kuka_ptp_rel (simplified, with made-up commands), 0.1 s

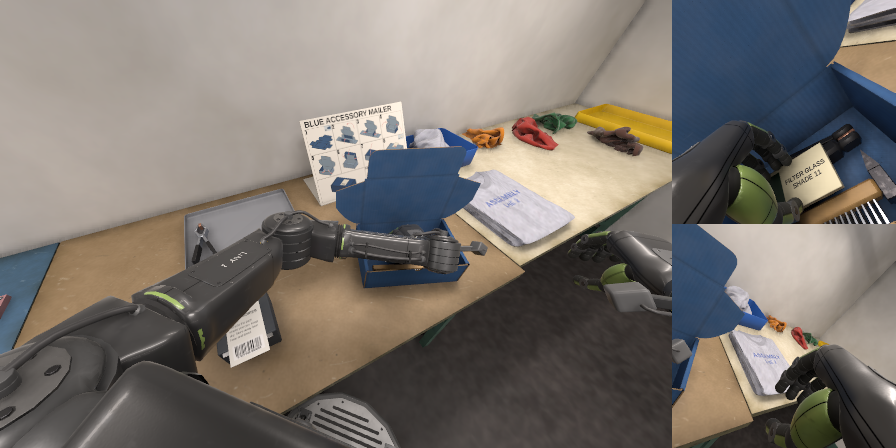R joints 15 45 11 141 37 -89 28, 436 -307 250, 41 0 -91, 91 0 41, 29, tips 15 25 124, 21 69 125, 4 69 125, -12 69 121, -27 71 109. L joints 68 -1 -90 76 22 -94 100, 548 -47 49, 16 7 -98, -91 -37 -18, 38, tips 14 -22 124, 21 -73 125, 4 -77 126, -13 -68 121, -28 -73 109. Torso joints 415. Base. Head 18 46. Camera 98 22 585, 66 21 -72, 31 -95 0

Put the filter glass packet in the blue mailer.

R: GRIP(29.7)
L: PTP_REL {A1 -0.09, A2 -0.02, A3 -0.04, A4 0.09, A5 -0.06, A6 -0.09, A7 0.10}
L: GRIP(22.9)
L: SET_thumb({thumb_x -0.1, thumb_y 5.1, thumb_z 2.1})
L: SET_index({index_x 0.6, index_y -1.8, index_z -0.2})
L: SET_middle({middle_x 0.1, middle_y -2.2, middle_z 0.1})
L: SET_ring({ring_x 0.0, ring_y -3.2, ring_z 0.5})
L: SET_little({little_x 0.0, little_y -1.6, little_z 0.5})
